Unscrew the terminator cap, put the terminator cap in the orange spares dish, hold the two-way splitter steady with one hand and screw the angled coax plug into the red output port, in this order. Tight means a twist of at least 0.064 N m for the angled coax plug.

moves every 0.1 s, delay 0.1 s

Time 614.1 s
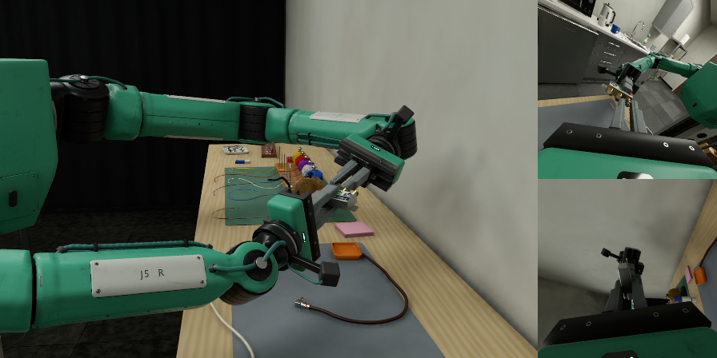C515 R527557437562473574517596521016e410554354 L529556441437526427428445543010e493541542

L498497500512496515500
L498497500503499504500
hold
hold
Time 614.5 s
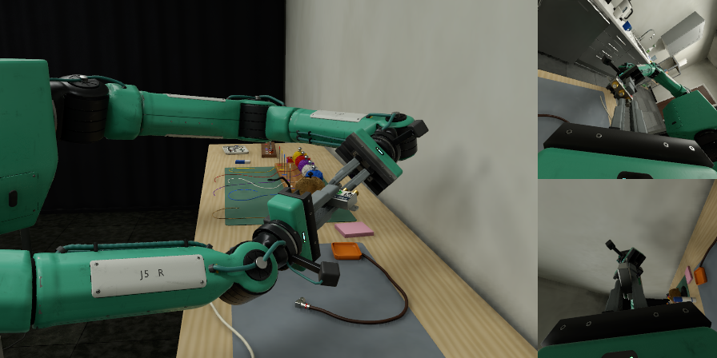C515 R527557437562473574517596521016e410554354 L529556441437526427434432533010e493540542

L498498500499500500510
L498498500500500500509
hold
hold
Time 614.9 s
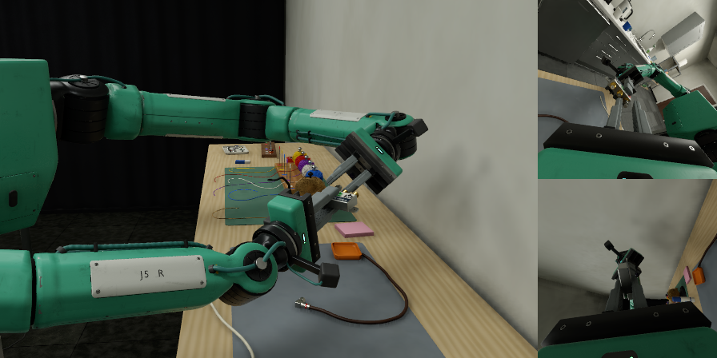C515 R527557437562474574517597520016e410554354 L529556441437526427434432533019e493540543

L498500499492504491500
L498500499479509476500
L498500499470512465500
L498499500467513461500
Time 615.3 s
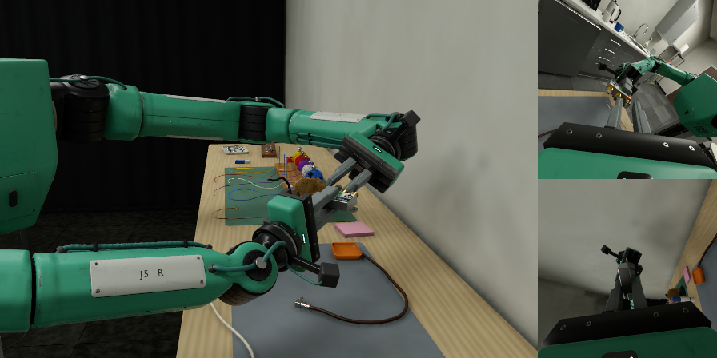C515 R527557437562474574517597520016e410554354 L529556441436526427424467555019e493542542

L498498500466513461500
L499498500466513461500e501506496
L499499500467513460500
L498499500467514460500
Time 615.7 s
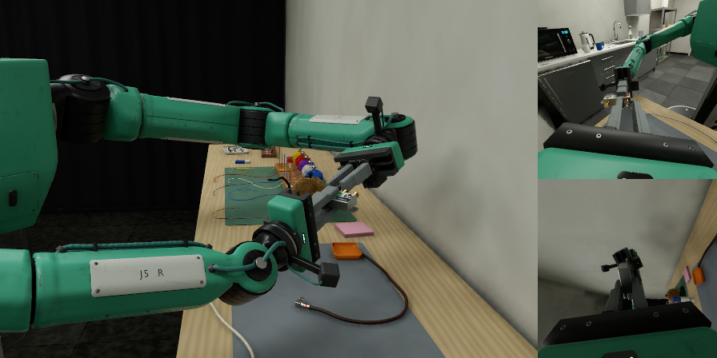C515 R527557437562474574517597520016e410554354 L529556441437526427440543567019e493545542

L498499500467514461500
L499499500467513462500
L498499500467513461500
L498499500467513461500
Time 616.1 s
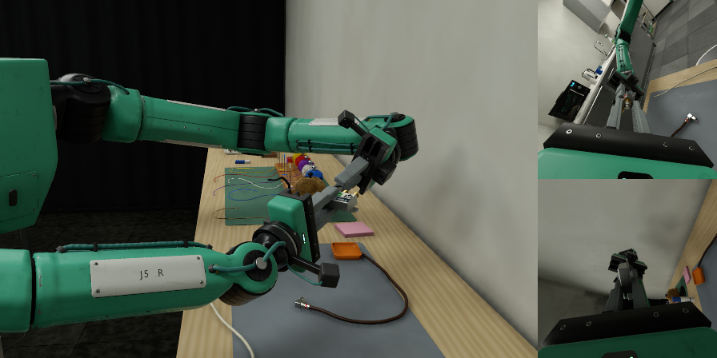C515 R527557437562474574517597520016e410554354 L529556441436526427485589544019e493548541

L498498500467514461500
L498498499466514461500e501509494
L499499499466513461500
L499499500467513461500
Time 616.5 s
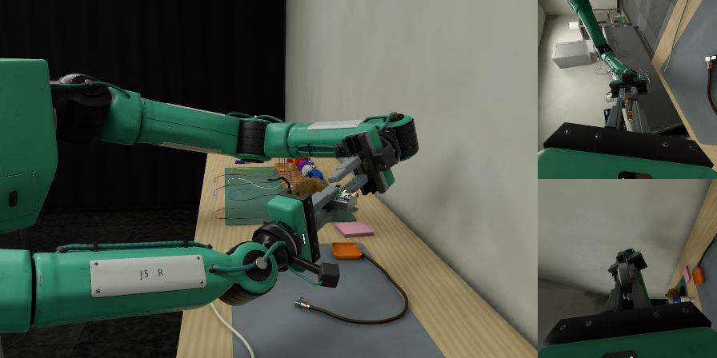C515 R527557437562474574517597520016e410554354 L529556440436526427545589492019e492552540

L498499501467513461500
L498498500467514461500
L498499500467514461500
L498499499467514462500
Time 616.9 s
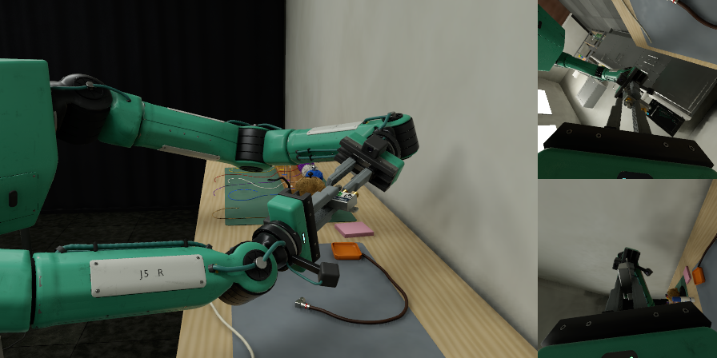C515 R527557437562474574517597520016e410554354 L529556441436526427577525441019e492558537

L498499500467513462500
L498499500466513461500
L498499500466514461500e499512490
L498498500467514461500
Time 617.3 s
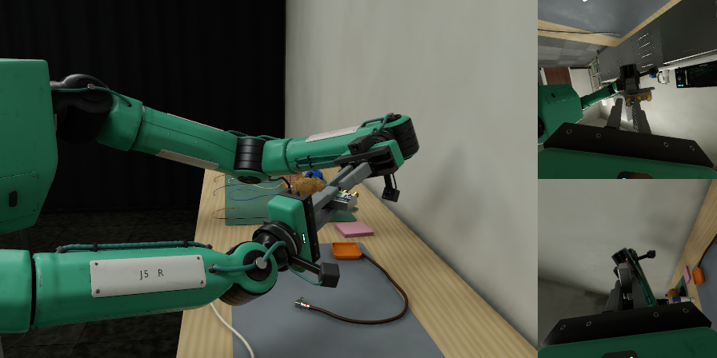C515 R527557437562474574517597520016e410554354 L529556441436525427556451434019e491564534

L498499500467513460500
L498499499467513461500
L498499499475511470481
L498499499488505485500
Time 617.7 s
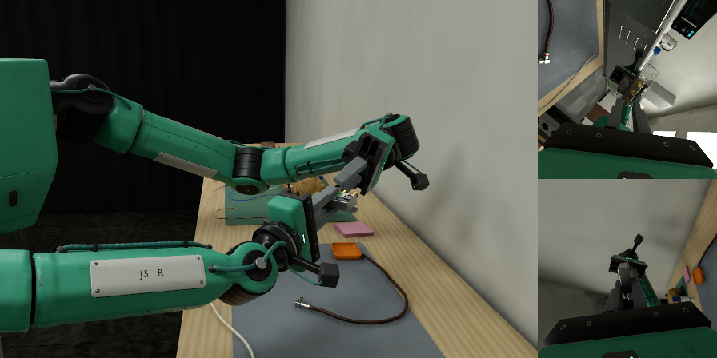C515 R527557437562474574517597520016e410554354 L529556440436526427506408462012e490570530

L498499500497501496500
hold
L498498500508497509500
L498498499521492525500
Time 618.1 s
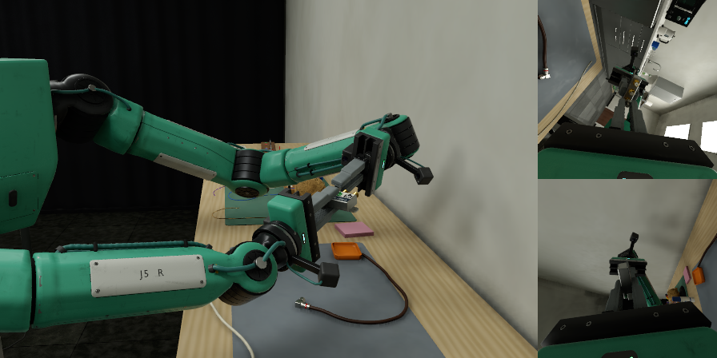C515 R527557437562474574517597520016e410554354 L529556440437526427508408460010e490569530

L498498500530488536500
L498498500533487538500
L498499500533487539500
L498499500533486539500
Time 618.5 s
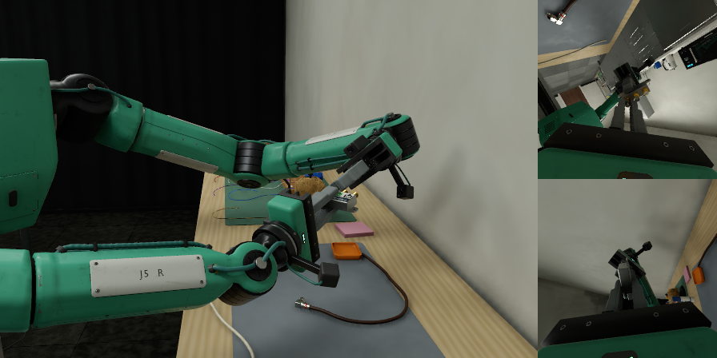C515 R527557437562474574517597520016e410554354 L529556440436525427559455433010e491564534

L498499500533487538500
L498499500534487539500
L498499500534487539500
L498499501533487539500
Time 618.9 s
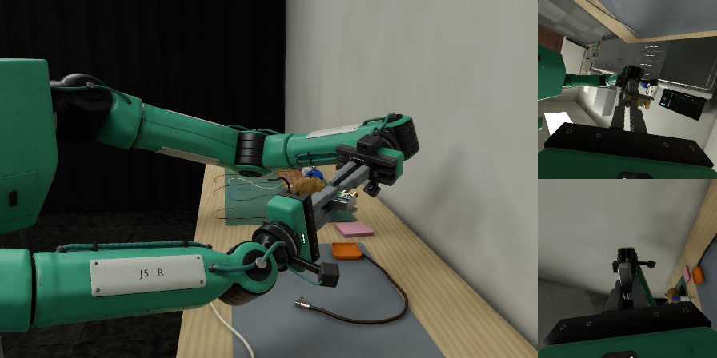C515 R527557438562474574517597520016e410553354 L529556440436525427577522440010e491560536

L498499501534487539500
L497499501534487538500e503486503
L497499500533487538500
L497498500533487539500
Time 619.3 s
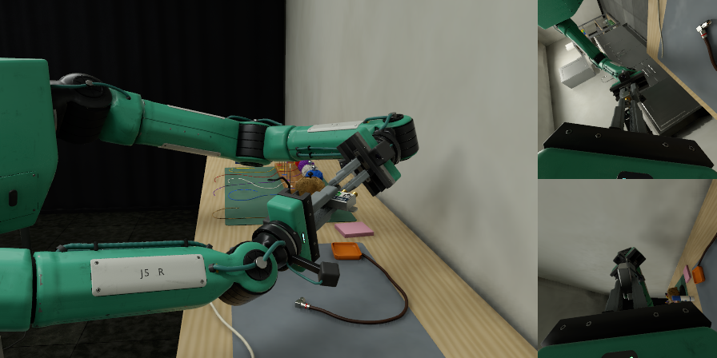C515 R527557438562474574517597520016e410553354 L529556440437526427554583483010e492554539

L498499500534487539500
L498498501533488539500
L497498501533487539500
L497498501534487539500
